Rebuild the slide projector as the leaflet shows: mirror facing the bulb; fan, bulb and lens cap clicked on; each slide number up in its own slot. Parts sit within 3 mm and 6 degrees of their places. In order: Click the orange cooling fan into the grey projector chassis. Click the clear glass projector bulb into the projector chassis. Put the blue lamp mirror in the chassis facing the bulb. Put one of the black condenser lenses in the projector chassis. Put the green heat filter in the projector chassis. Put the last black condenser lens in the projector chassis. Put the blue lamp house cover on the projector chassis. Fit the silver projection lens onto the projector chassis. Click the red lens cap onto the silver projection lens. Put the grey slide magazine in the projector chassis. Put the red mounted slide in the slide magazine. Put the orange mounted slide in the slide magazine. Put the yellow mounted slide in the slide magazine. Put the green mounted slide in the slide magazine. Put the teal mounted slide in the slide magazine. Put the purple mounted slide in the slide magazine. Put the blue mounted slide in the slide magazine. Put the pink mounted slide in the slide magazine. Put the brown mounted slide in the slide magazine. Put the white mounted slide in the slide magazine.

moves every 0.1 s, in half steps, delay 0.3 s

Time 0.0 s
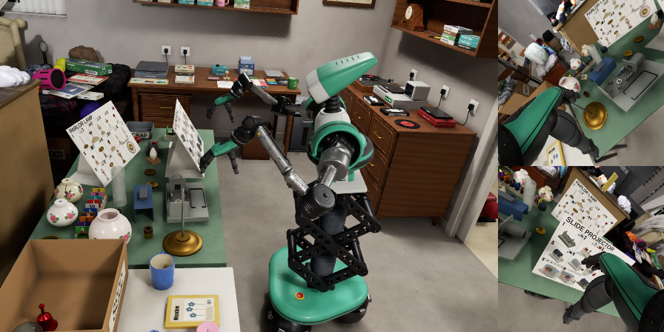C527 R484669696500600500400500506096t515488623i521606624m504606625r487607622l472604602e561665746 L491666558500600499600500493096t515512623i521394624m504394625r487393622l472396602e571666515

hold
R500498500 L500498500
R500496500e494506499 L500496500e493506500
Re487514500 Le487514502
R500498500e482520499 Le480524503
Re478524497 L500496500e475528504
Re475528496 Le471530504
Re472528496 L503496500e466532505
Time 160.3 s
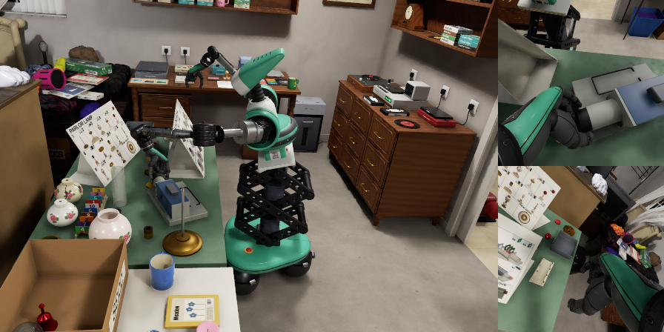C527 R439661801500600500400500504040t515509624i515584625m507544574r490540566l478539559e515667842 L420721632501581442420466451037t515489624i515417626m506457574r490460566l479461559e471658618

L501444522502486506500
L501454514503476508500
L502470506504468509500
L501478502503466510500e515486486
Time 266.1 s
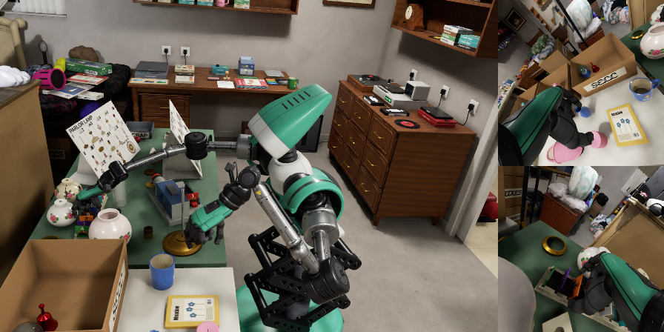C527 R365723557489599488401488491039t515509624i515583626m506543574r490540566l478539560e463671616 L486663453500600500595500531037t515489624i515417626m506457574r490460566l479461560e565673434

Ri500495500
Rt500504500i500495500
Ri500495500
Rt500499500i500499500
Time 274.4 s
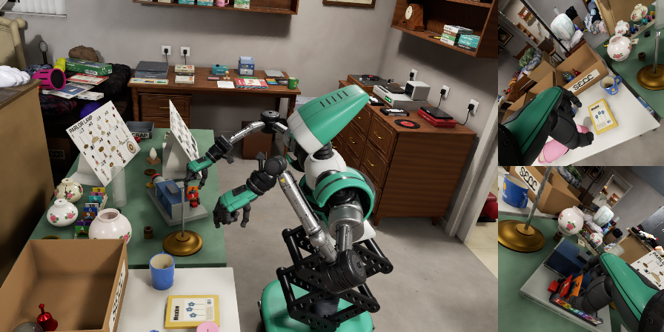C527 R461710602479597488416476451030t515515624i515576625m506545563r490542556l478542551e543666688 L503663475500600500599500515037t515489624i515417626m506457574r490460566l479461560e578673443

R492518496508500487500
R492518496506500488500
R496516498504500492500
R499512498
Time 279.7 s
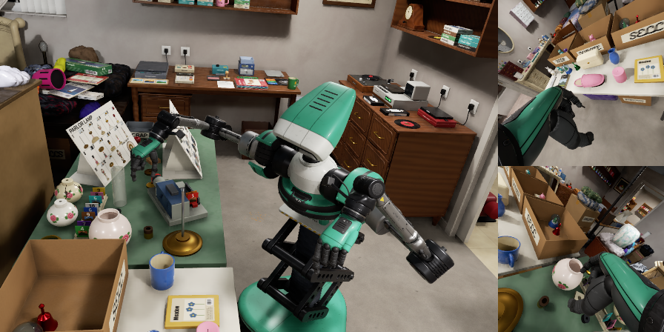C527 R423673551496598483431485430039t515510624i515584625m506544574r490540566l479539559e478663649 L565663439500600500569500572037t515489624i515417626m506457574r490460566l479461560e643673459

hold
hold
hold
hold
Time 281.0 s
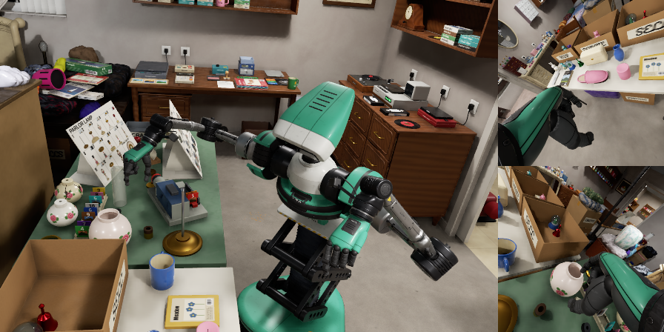C527 R414677551496598482430485430039t515510624i515584625m506544574r490540566l479539559e474664645 L569663438500600500567500574037t515489624i515417626m506457574r490460566l479461560e647673462

R417536553496520498500
R417534553496524498500
R417534553496524498500
R417534553495526496500
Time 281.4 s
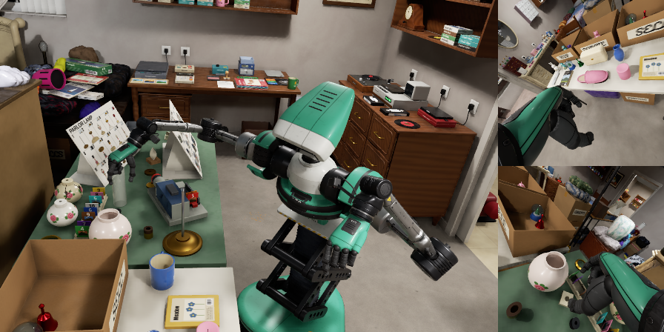C527 R396684562496598479422484440039t515510624i515584625m506544574r490540566l479539559e474664644 L569663439500600500567500574037t515489624i515417626m506457574r490460566l479461560e647673462

R420536553495528496500
R420536553493528498500
R422536556493526498500
R427540563496526498500e481498464
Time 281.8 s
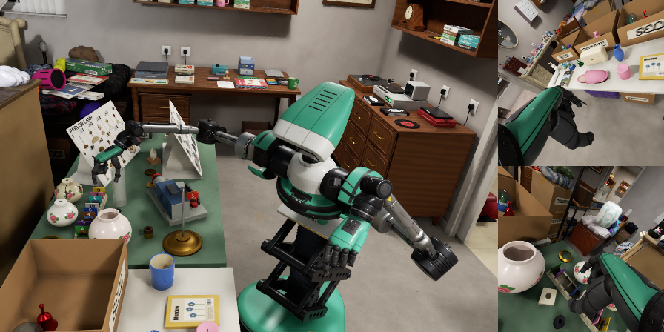C527 R378692573496597476412485455039t515510624i515584625m506544574r490540566l479539559e471665639 L569663439500600500567500574037t515489624i515417626m506457574r490460566l479461560e647673462

R435542567496526498500
R454544575494524499500
R476552581496520498500
R497546580497516500500
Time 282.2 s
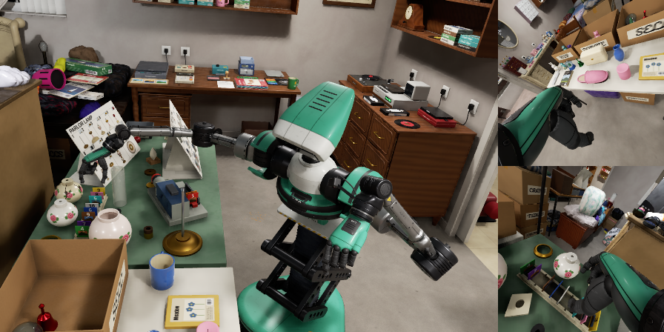C527 R362700585494596473404487474039t515510624i515584625m506544574r490540566l479539559e467665632 L569663439500600500567500574037t515489624i515417626m506457574r490460566l479461560e648673462

R512538569500510500500
R517528550500506500500
R514518532
R508508514
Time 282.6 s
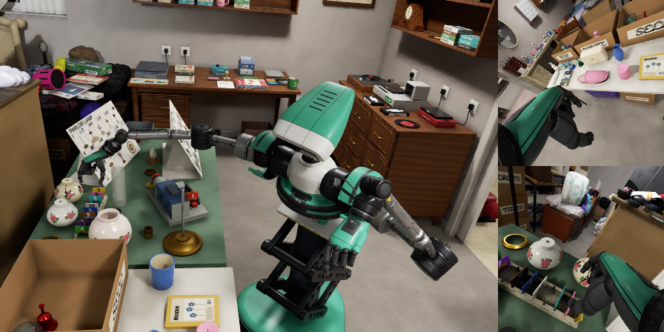C527 R357709599492596471402488486039t515510624i515584625m506544574r490540566l479539559e468667634 L569663438500600500567500574037t515489624i515417626m506457574r490460566l479461560e648673462

R502502503
R500500500
hold
hold
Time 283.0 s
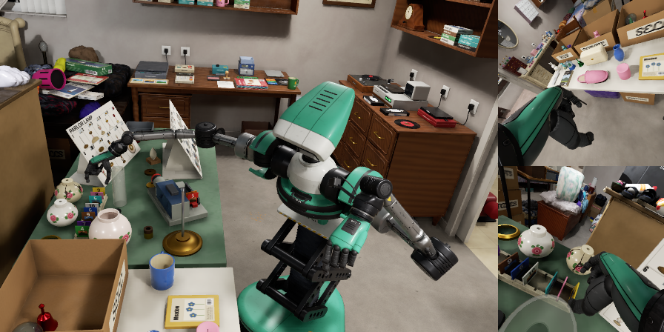C527 R360714607491595472401488489039t515510624i515584625m506544574r490540566l479539559e471668640 L569663439500600500567500574037t515489624i515417626m506457574r490460566l479461560e648673462

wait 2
R499510508494502499500
R499522516490502500500
R500534513
R501540504
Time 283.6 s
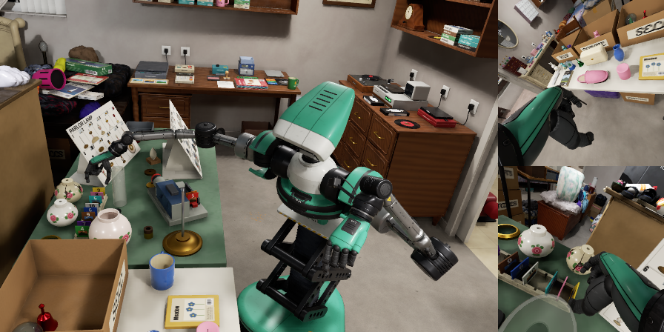C527 R360715608491595470401488489039t515510624i515584625m506544574r490540566l479539559e471668639 L569663438500600500567500574037t515489624i515417626m506457574r490460566l479461560e648673462

R500534500
R500522500
R500510500
hold
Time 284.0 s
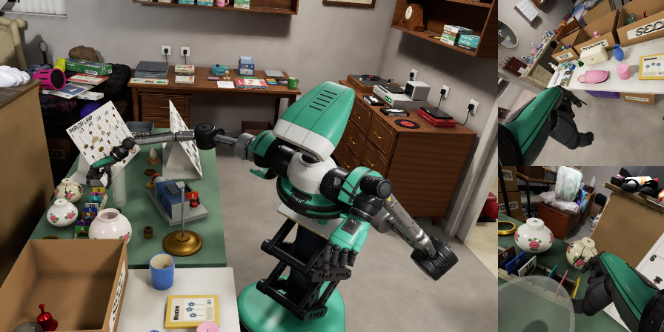C527 R360722609491594468401487490039t515510624i515584625m506544574r490540566l479539559e470670639 L569663439500600500567500574037t515489624i515417626m506457574r490460566l479461560e648673462

hold
Rt500503500i501498500
Rt500505500i501495500
Rt500505500i500495500
Rt500504500i500495500
Rt500504500i500495500
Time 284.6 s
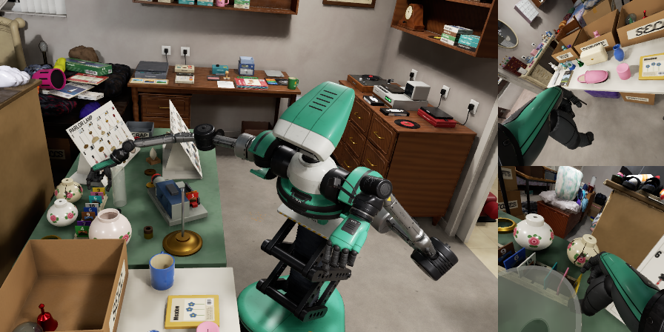C527 R360724609491594468401487490037t515511624i515583625m506544574r490540566l479539559e470670638 L569663439500600500567500574037t515489624i515417626m506457574r490460566l479461560e648673462

Ri500495500
Rt500502500i500497500
Rt500506500i500494499m500500498r500500498l500500499
Rt500511499i501490498m500500497r500500497l500500497
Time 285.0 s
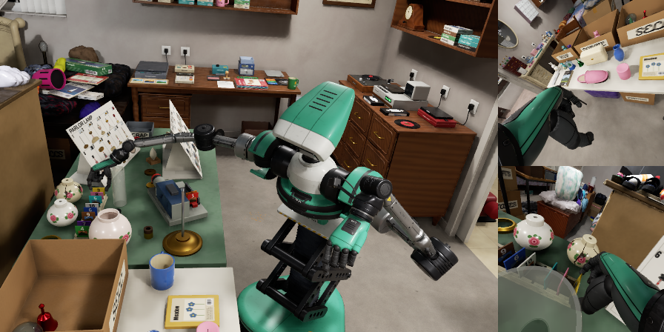C527 R359724609491594468401487490031t515515624i515577626m506544574r490540566l479539559e470670638 L569663439500600500567500574037t515489624i515417626m506457574r490460566l479461560e648673462

Rm500500497
Rt501513498i502488498m500500497r500500497l501500497
Rm500500497r500500497
Rm500500497l501501498
Rm500500497r500500497l500500498
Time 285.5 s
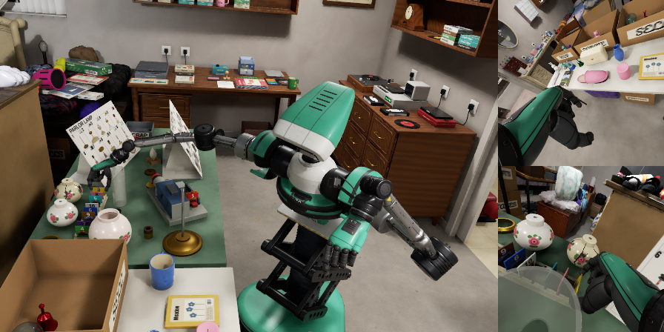C527 R360724609491594468401487490029t515515624i515576625m506544572r490540563l479539557e470670638 L569663439500600500567500574037t515489624i515417626m506457574r490460566l479461560e648673462

hold
R500496500i500489499m500500497r500501497l500500498
R500478500
R499456498m500500497l500501498
R496432491i501488498m500501498r499501498
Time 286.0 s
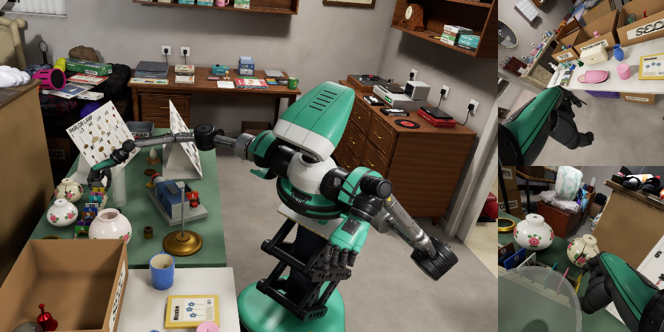C527 R360724609491594468401487490029t515516624i516576625m506544567r490540559l479539554e470670638 L569663439500600500567500574037t515489624i515417626m506457574r490460566l479461560e648673462

R490418477
R486418451500496500500
R487428427500492500500m500501499r500502499l500501500
R507440412501486502500
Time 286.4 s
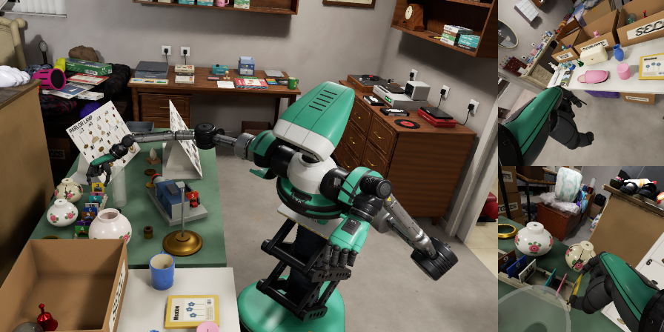C527 R359713608491594468401487490029t515516624i515576625m506544564r490542557l479540551e470668638 L569663439500600500567500574037t515489624i515417626m506457574r490460566l479461560e648673462

R533450410500478503500e502484506
R559462418500472503500
R577474427500470503500
R588484434500470503500
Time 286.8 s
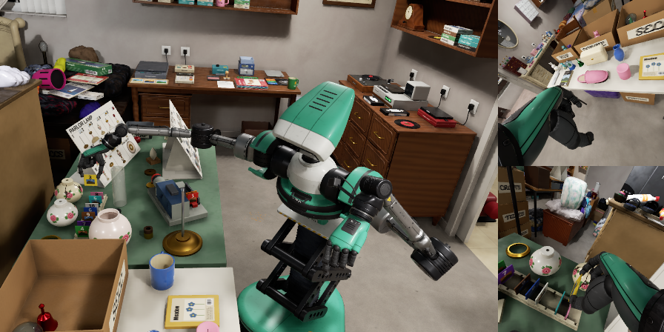C527 R359699592493594467403486482030t515516624i515576625m506546563r490543556l478541551e468665634 L569663438500600500567500574037t515489624i515417626m506457574r490460566l479461560e647673462

R590486437498468501500
R594490439498466501500
R597490442498466501500
R597492442498466501500
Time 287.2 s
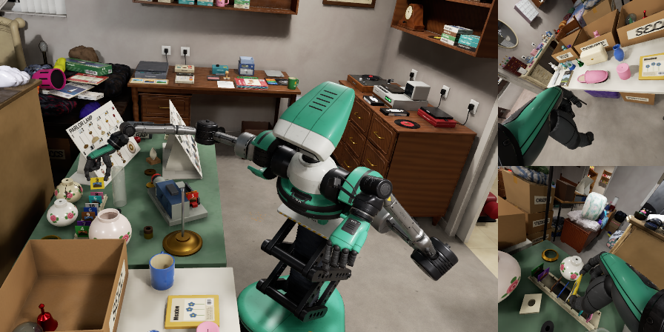C527 R376693577497594467409484462030t515516624i515576625m506546563r490543556l478541551e473665643 L569663439500600500567500574037t515489624i515417626m506457574r490460566l479461560e647673462

R597492442498464501500
R597490439498464501500
R596490438500466500500
R595490436500468500500
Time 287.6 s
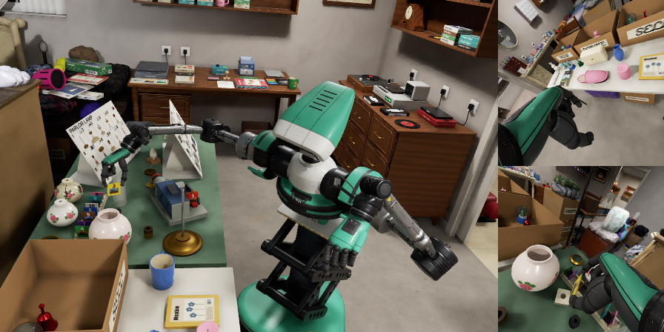C527 R396691564503594467421482441030t515516624i515576625m506546563r490543556l478541551e477666649 L569663439500600500567500574037t515489624i515417626m506457574r490460566l479461560e647673462

R593490437498470501500
R593490437498474501500
R592490436498478501500
R584490439500484500500
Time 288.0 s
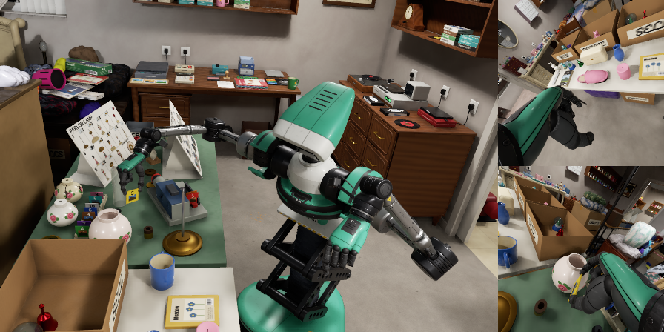C527 R416689551509594468438480424030t515516624i515576625m506546563r490543556l478541551e478665650 L569663439500600500567500574037t515489624i515417626m506457574r490460566l479461560e647673462

R575494446500490500500
R556496461500494500500
R538498474
R519498488
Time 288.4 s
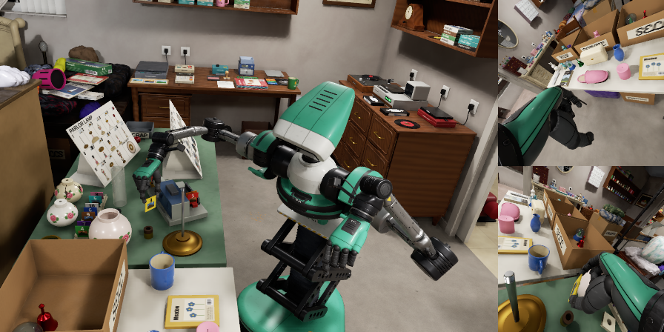C527 R433687540512595470448480417030t515516624i515576625m506546563r490543556l478541551e477665648 L569663439500600500567500574037t515489624i515417626m506457574r490460566l479461560e647673462

R505498496499500498500
hold
hold
R501500502
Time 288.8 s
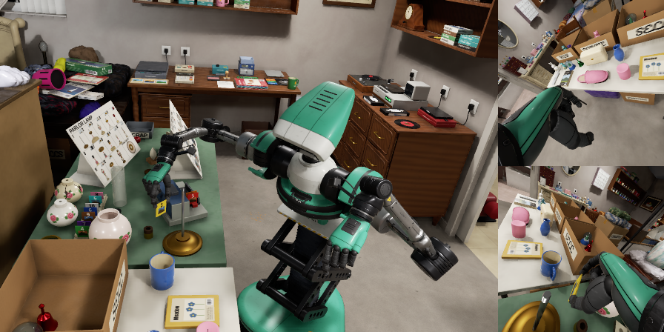C527 R442687534512595470451480415030t515516624i515576625m506546563r490543556l478541551e476665647 L569663438500600500567500574037t515489624i515417626m506457574r490460566l479461560e648673462

B499502493
B496505479
Rt500512498 B493508464
B491511451
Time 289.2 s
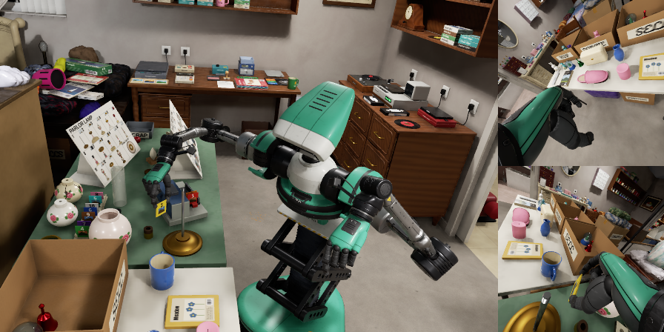C527 R442687534513594470450480416030t515516624i515576625m506546563r490543556l478541551e476665647 L569663438500600500567500574037t515489624i515417626m506457574r490460566l479461560e647673461

B490515440
B488517432
B487518428
B487518426
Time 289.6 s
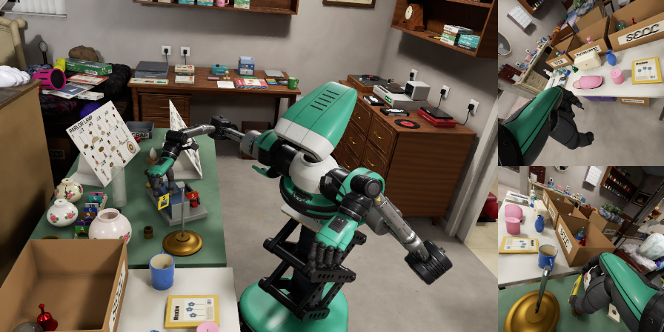C527 R442687551509594468441480422030t515516624i515576625m506546563r490543556l478541551e492665662 L557663442500600500575500566037t515489624i515417626m506457574r490460566l479461560e636673454

B488517428
B489516434
B490514442
B492511453
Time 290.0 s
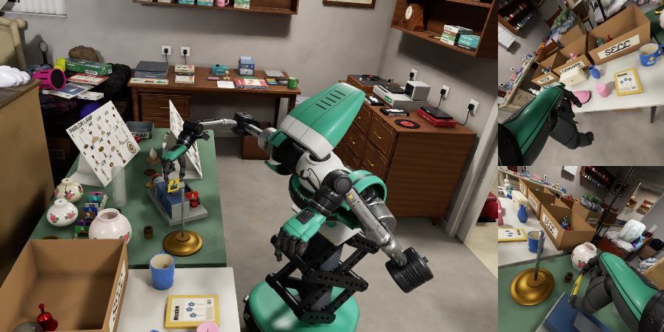C527 R448687582502594467426479436030t515516624i515576625m506546563r490543556l478541551e521665679 L538663450500600500588500548037t515489624i515417626m506457574r490460566l479461560e617673446

B494507468
B497504483
hold
hold
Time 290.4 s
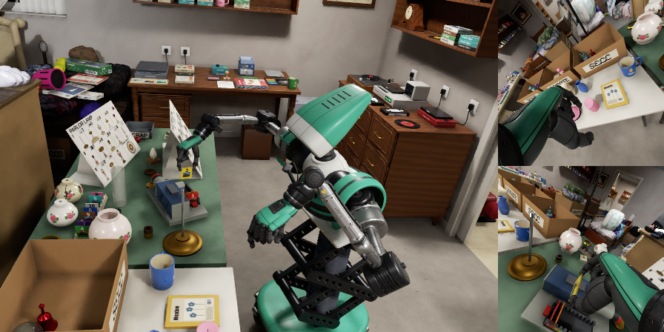C527 R457686603497594467417479449030t515516624i515576625m506546563r490543556l478541551e541665687 L524663459500600500594500534037t515489624i515417626m506457574r490460566l479461560e603673442

hold
hold
R501502502
R501516502
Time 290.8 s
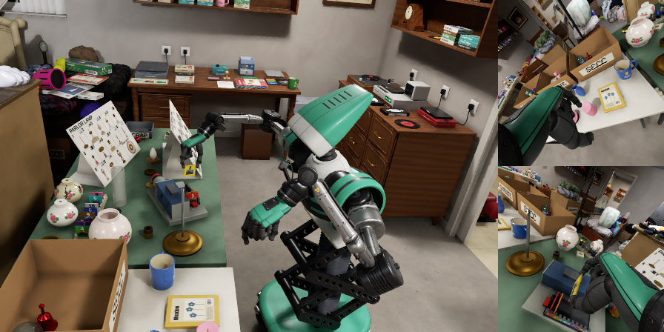C527 R458687605497594467416480450030t515516624i515576625m506546563r490543556l478541551e542665688 L522663460500600500595500532037t515489624i515417626m506457574r490460566l479461560e602673442

R503536500
R503552500
R504562502
R502552503
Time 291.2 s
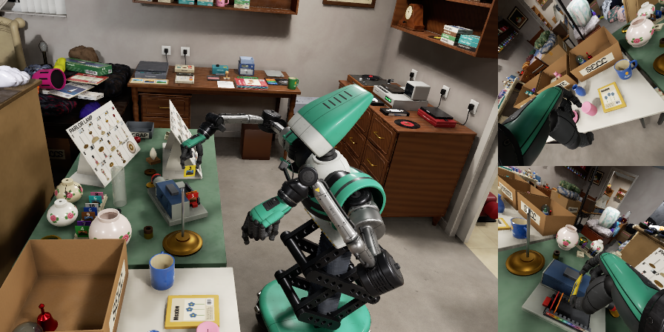C527 R458688605497594467416480450030t515516624i515576625m506546563r490543556l478541551e543665688 L523663460500600500595500532037t515489624i515417626m506457574r490460566l479461560e602673442

R502536503
R501516502
hold
hold
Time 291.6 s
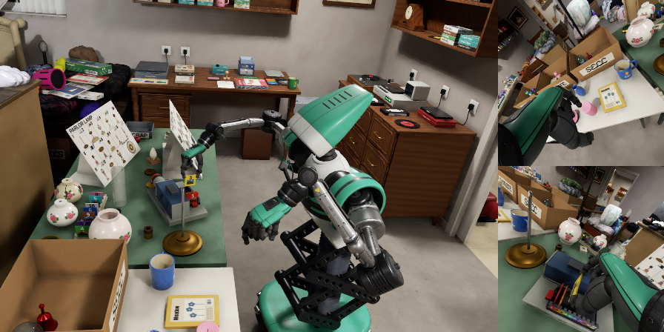C527 R458700606497594467416480450030t515516624i515576625m506546563r490543556l478541551e545666688 L523663460500600500595500532037t515489624i515417626m506457574r490460566l479461560e602673442

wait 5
R502500499
hold
hold
hold
R503504500498502507500
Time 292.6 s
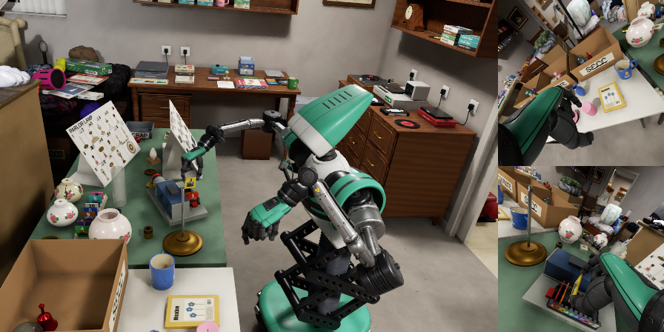C527 R458702606496594467416480450030t515516624i515576625m506546563r490543556l478541551e545666689 L523663460500600500595500532037t515489624i515417626m506457574r490460566l479461560e602673442

R507512500495502514500
R507522500496500511500
R503528500
R502528499
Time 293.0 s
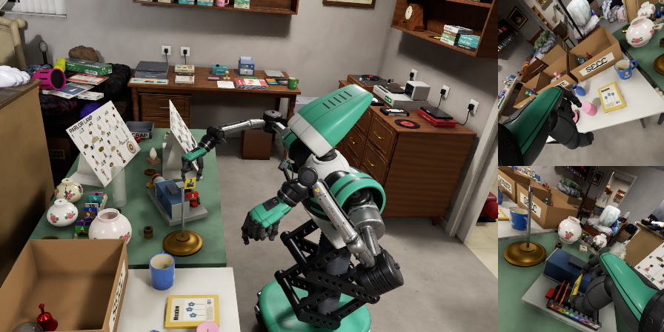C527 R458703606493594466416476451030t515516624i515576625m506546563r490543556l478541551e546666689 L522663460500600500595500532037t515489624i515417626m506457574r490460566l479461560e602673442

R500524500
R500516500
R501512502
R504508502
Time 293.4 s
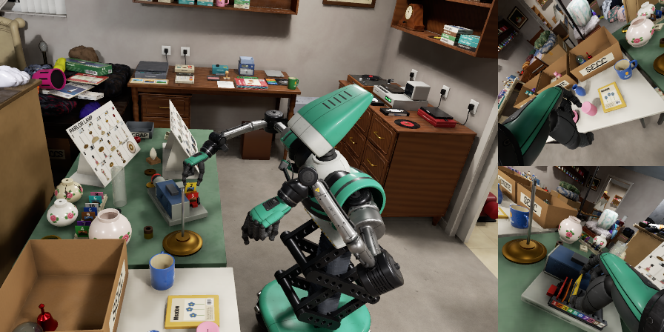C527 R459709605490593465417473451030t515516624i515576625m506546563r490543556l478541551e548666690 L523663460500600500595500532037t515489624i515417626m506457574r490460566l479461560e602673442

R504506502
R503506500500500497500
R499510498502500493500
R495514496506500488500
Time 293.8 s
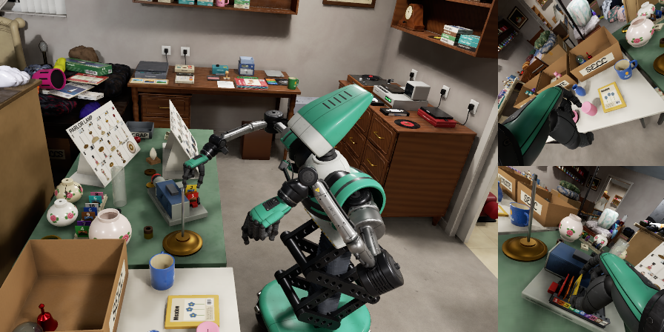C527 R459711606490593465417473451030t515516624i515576625m506546563r490543556l478541551e548666690 L523663460500600500595500532037t515489624i515417626m506457574r490460566l479461560e602673442

R492518496509500486500
R493518498507500490500
R496516498505500494500
R499512498502500496500
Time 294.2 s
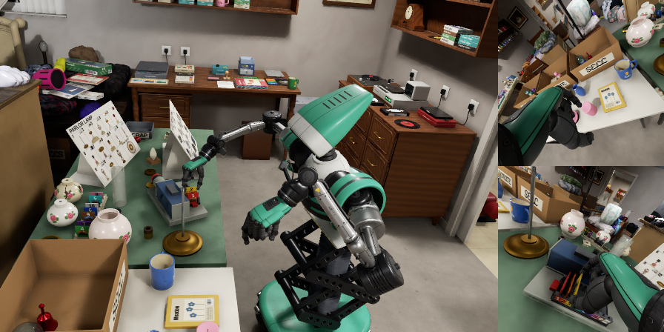C527 R459714605497595468415481450029t515517624i515577625m506546563r490543556l478541551e544667688 L523663460500600500595500532037t515489624i515417626m506457574r490460566l479461560e602673442

R499508498
hold
hold
Rt500509499i501490499
